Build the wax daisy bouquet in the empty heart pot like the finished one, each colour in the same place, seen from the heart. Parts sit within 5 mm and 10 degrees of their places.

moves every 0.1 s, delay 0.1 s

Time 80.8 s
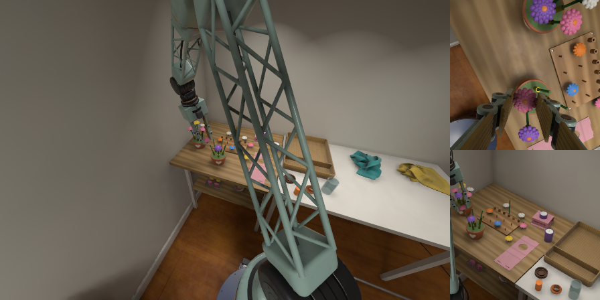C541 R466636436523597508575478562042e488477350 E472540

R502501498
R503501497
R504501496500500499500
R504500496
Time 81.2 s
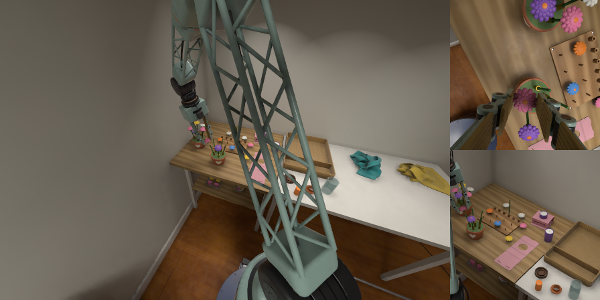C541 R466636435523597508575478562042e489476350 E472540

R504501496
R504501496
R503501496
R503500496500500499500
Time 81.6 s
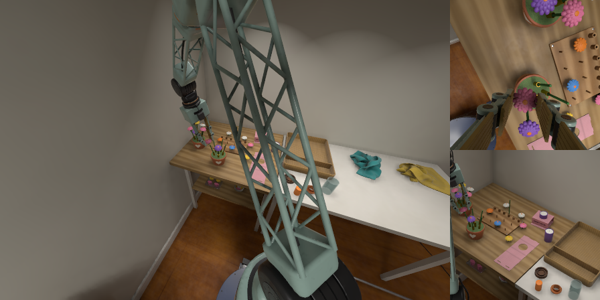C541 R468637433523597508575477562042e489476349 E472540

R504501496
R503502497
R503504499
R502505500
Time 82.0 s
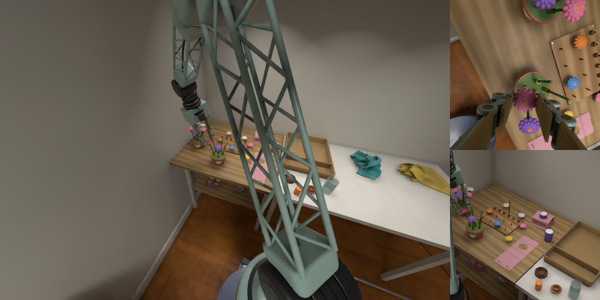C541 R470637432524597508575476562042e489475349 E472540

R501506501
R501505501
R501503501499500501500
R502502501499500502500
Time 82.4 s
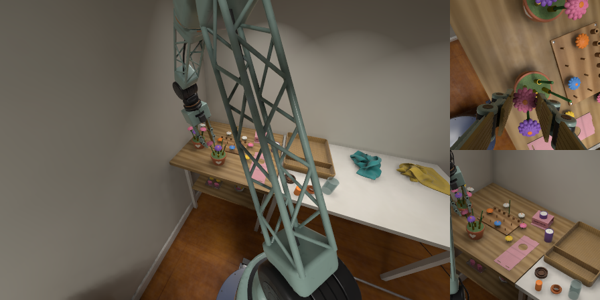C541 R470640432524597507575477562042e489476350 E472540

R502502501
R501503500500500502500
R501503500500500501500
R502503500
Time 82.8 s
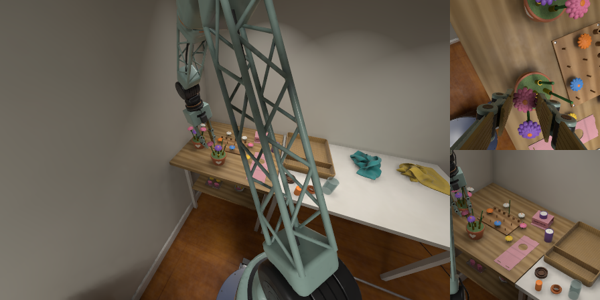C541 R471641432522597507575479562042e490476351 E472540

R500503500
R500502500
hold
hold
R501501501
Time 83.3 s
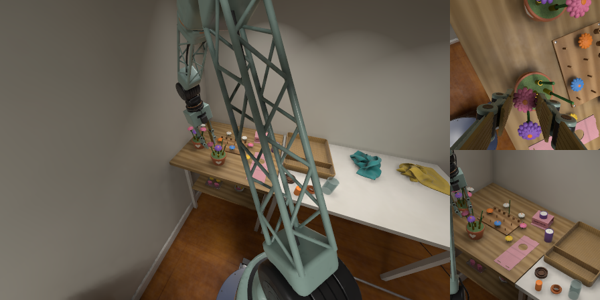C541 R471641432522597507575479562042e490477351 E472540

hold
R501501500500500500503
hold
R500501500
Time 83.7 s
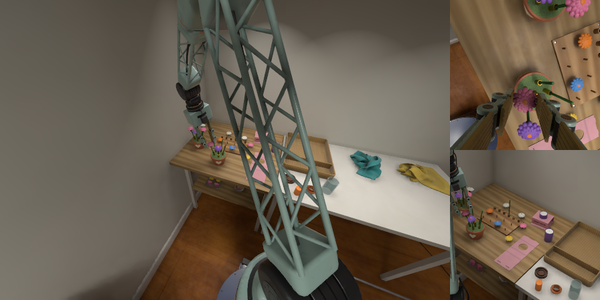C541 R471641432522597507575479562042e490477351 E472540

R499501500
hold
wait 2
R500500500500500500511
hold
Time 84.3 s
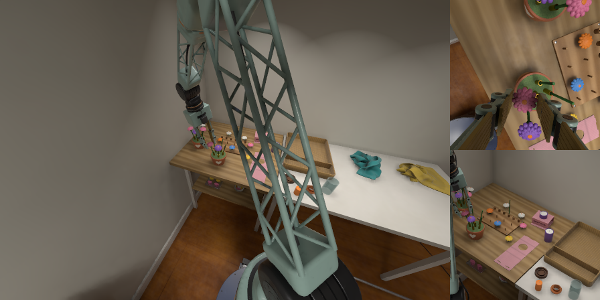C541 R471642432522597507575479562045e490477351 E472540

hold
hold
R499494500
R496483499
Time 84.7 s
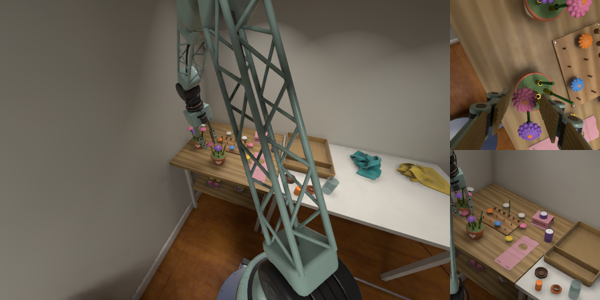C541 R471642432522597507575479562056e490477351 E472540

R497473505
R502469518499499501500
R509475533498499502500
R515487543498498503500
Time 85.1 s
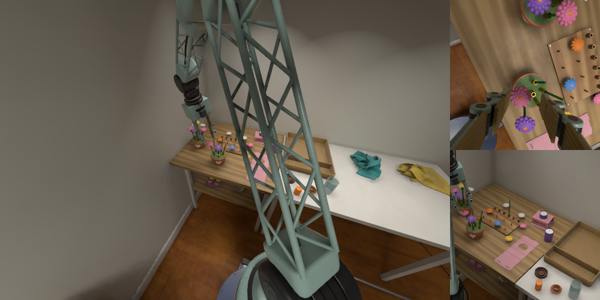C541 R470632435521597507575479563056e493474348 E472540

R518499548499497503500
R519506549499497503500
R519508549500498503500
R519512549500498503500
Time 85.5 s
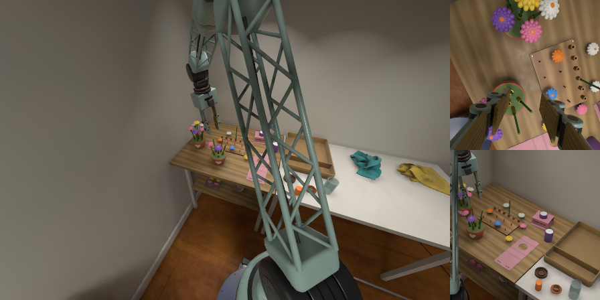C541 R477629454517599504573485566056e498480359 E472540

R519514547500497503500
R519516547501497503500
R519517546501498503500
R519518546501497503500
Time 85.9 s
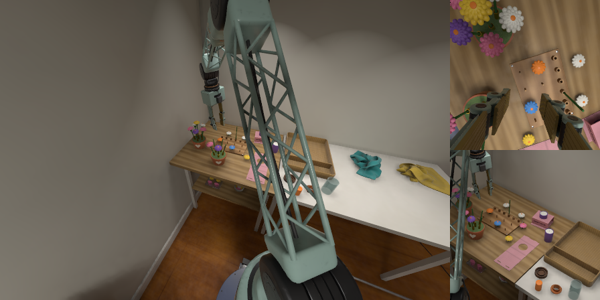C541 R485634475512599502572490569056e503492374 E472540

R518521546501497503500
R519522545501497503500
R518524544501498503500
R518526543502498503500
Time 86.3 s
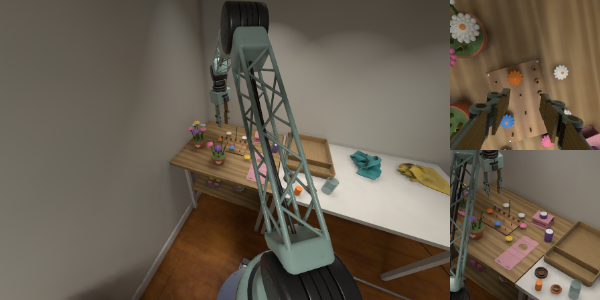C541 R493642494507600500569495572056e509507389 E472540

R516529542502497504500
R516532540501497504500
R514533534501498503500
R511533526502498502500
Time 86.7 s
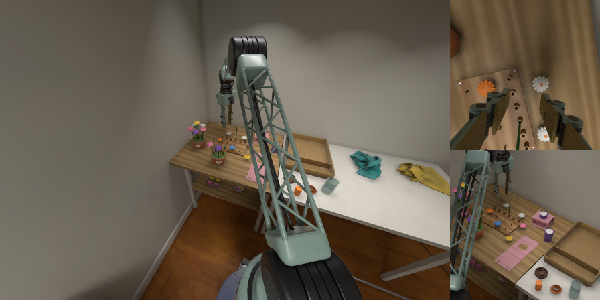C541 R500653512502600499567499575056e514527403 E472540

R507528516
R503522508
R501513503
R500505501
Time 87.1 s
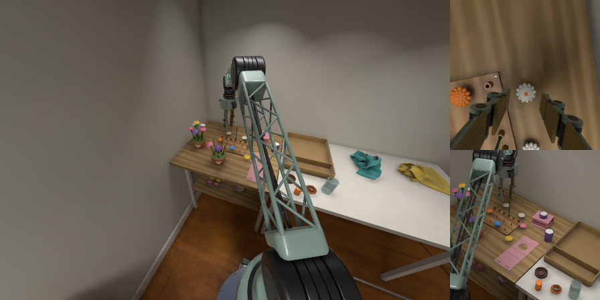C541 R503665519500600499565501576056e517540410 E472540

hold
hold
R501510500500500501500
R501520499
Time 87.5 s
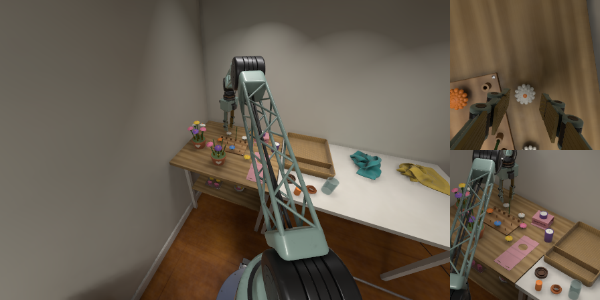C541 R503666520500600500565499576056e517540410 E472540

R501525499
R500520499
R501516500
R501513500
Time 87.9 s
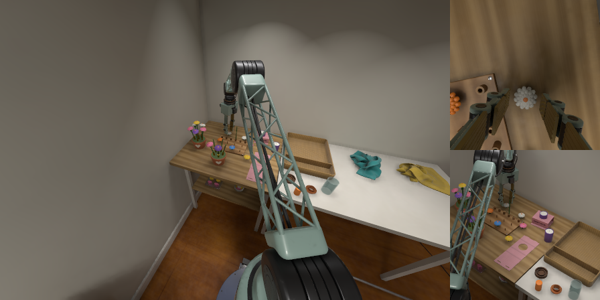C541 R504674519500600500565500576056e517544412 E472540

R500507500
hold
hold
hold
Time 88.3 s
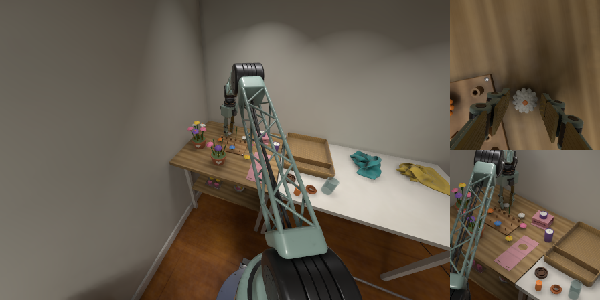C541 R504678519499600500565500576056e517546412 E472540

R500499500500500500485
hold
hold
hold
R500500500500500500497
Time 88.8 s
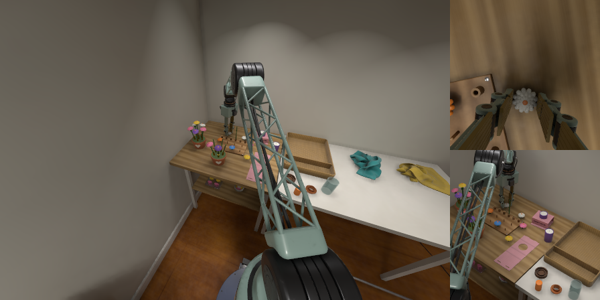C541 R504678519500600500565500576043e517545412 E472540

hold
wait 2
R500489500
R500476499
R499463491499499500500
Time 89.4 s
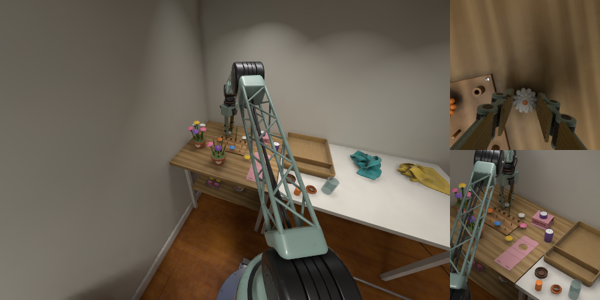C541 R504675519499600500565500576042e517545412 E472540

R497459482497498501500
R496459472496497502500
R495464465496497503500
R494469459495497503500
